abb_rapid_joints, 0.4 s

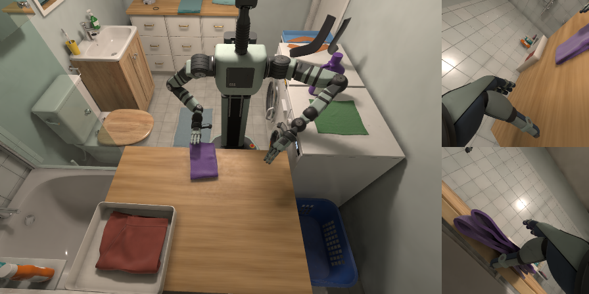R joints 149 134 -41 123 -55 -6 -159, 366 -227 840, 81 4 -59, 58 2 81, 81, tips 26 2 104, 21 116 86, 3 123 91, -14 117 87. L joints 94 69 70 120 11 8 -94, 506 159 960, 32 -30 -90, -65 63 -43, 81, tips 12 10 103, 18 -89 104, 3 -89 106, -10 -90 102. Torso joints 741. Base. Camera 1072 -71 1821, -58 -2 -81, -3 100 0
T_ROB_R: MoveAbsJ [149.5,134.1,-41.0,122.7,-55.3,-6.5,-158.8], vmax, fine, tool0;
T_ROB_R: g_MoveTo 80.6;
T_ROB_R: Set_thumb [25.6,2.1,104.5];
T_ROB_R: Set_index [21.4,116.1,86.2];
T_ROB_R: Set_middle [3.1,123.5,91.0];
T_ROB_R: Set_ring [-14.1,117.4,86.8];
T_ROB_L: MoveAbsJ [93.7,69.5,69.8,119.8,11.3,8.1,-94.3], vmax, fine, tool0;
T_ROB_L: g_MoveTo 80.6;
T_ROB_L: Set_thumb [12.4,10.5,102.9];
T_ROB_L: Set_index [17.9,-89.0,104.3];
T_ROB_L: Set_middle [2.9,-89.4,105.6];
T_ROB_L: Set_ring [-10.5,-90.3,102.2];
Set_torso [740.7];
Set_base [0.0,0.0,0.0];

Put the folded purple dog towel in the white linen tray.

T_ROB_R: MoveAbsJ [149.5,134.3,-41.1,123.0,-55.3,-6.5,-159.1], vmax, fine, tool0;
T_ROB_R: Set_thumb [25.8,1.7,104.3];
T_ROB_R: Set_index [21.2,115.8,86.6];
T_ROB_R: Set_middle [3.2,123.5,91.0];
T_ROB_R: Set_ring [-14.2,116.8,87.5];
T_ROB_L: Set_thumb [12.4,10.7,103.9];
T_ROB_L: Set_index [17.9,-89.0,104.5];
T_ROB_L: Set_middle [2.9,-89.6,105.5];
T_ROB_L: Set_ring [-10.3,-89.7,102.4];
Set_base [-0.1,0.0,0.0];
